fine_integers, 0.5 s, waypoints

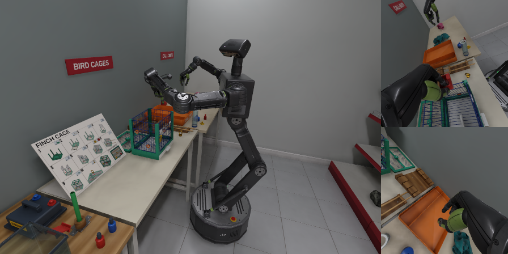R 373 -412 351, -1 0 -100, 100 -1 -1, 7, tips 15 31 124, 15 63 125, 7 44 74, -10 40 66, -21 40 59. L 485 29 316, -17 1 -98, 4 100 1, 0, tips 15 -41 124, 16 -55 125, 6 -45 63, -10 -43 56, -22 -41 51. Base. Camera 285 1256 691, 1 -91 -41, -100 -3 5
37300,-41199,35072,-22250,-22100,134,710,1539,3126,12417,1521,6271,12544,662,4401,7436,-972,3998,6606,-2149,3958,5904,48507,2899,31645,-512,-29660,-133,0,1492,-4149,12413,1625,-5459,12512,641,-4506,6277,-1042,-4335,5563,-2191,-4140,5123,0,0,0

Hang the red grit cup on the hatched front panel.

37289,-41220,35069,-22249,-22097,133,727,1537,3056,12416,1593,6324,12511,659,4404,7449,-973,3977,6578,-2098,3963,5856,48873,5857,26787,-3953,-29352,-601,0,1596,-5105,12106,1806,-4577,12226,638,-4508,6268,-1065,-4371,5530,-2147,-4135,5129,-4,2,-2
